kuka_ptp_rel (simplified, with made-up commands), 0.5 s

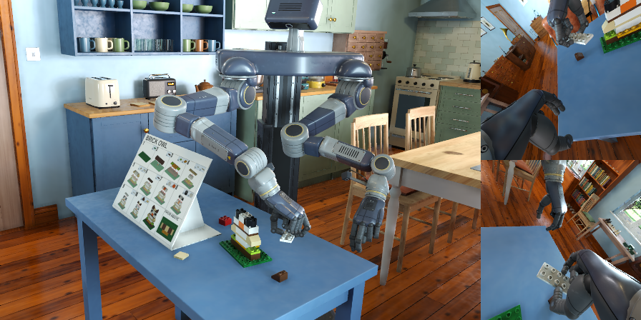R joints 48 82 -109 89 100 -36 -30, 504 -128 99, 2 0 -100, 47 88 1, 16, tips 18 25 107, 18 67 108, 6 45 63, -10 42 57, -22 42 51. L joints -60 62 104 96 -22 -79 -91, 483 96 57, 0 1 -100, -75 67 0, 47, tips 15 -16 124, 24 -77 125, 6 -77 125, -10 -40 66, -21 -39 60. Torso joints 560. Base. Camera 1565 -470 641, -94 18 -28, 17 98 3

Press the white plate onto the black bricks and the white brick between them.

R: PTP_REL {A1 9.20, A2 1.20, A3 7.32, A4 3.39, A5 12.42, A6 -18.60, A7 -26.55}
R: GRIP(0.6)
L: PTP_REL {A1 0.06, A2 0.09, A3 -0.12, A4 0.08, A5 -0.12, A6 -0.15, A7 0.05}
L: GRIP(46.8)
SET_torso({t1 -1.1})
